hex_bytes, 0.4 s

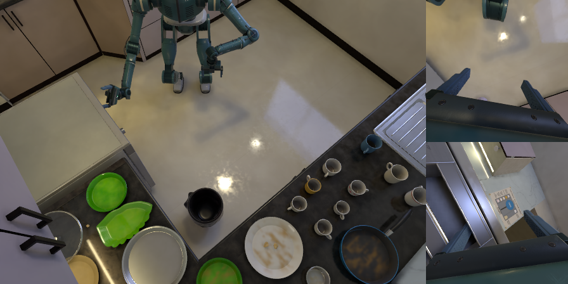R -648 1337 920, -37 -66 -65, 34 -75 57, 110. L -8 1482 1203, 0 100 0, 100 0 -1, 110. Base. Camera 2158, 0 90 43, 100 0 0

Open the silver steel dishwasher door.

93699756D6F285179F0008008008008008008000007FA803800
